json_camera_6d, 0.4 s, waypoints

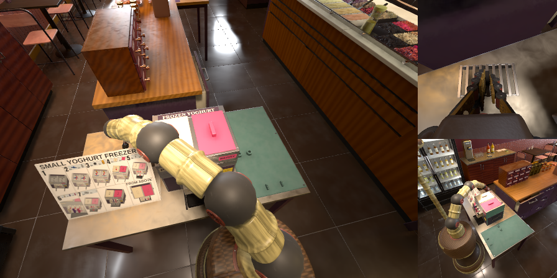R -393 -44 1050, 6 0 100, 99 9 -6, 9. Base. Camera 883, 1 -58 -81
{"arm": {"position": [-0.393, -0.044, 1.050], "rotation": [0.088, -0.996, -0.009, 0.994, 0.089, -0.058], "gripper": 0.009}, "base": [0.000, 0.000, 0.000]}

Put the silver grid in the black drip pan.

{"arm": {"position": [-0.392, -0.134, 0.924], "rotation": [0.089, -0.996, -0.011, 0.994, 0.089, -0.057], "gripper": 0.000}, "base": [0.000, 0.000, 0.000]}
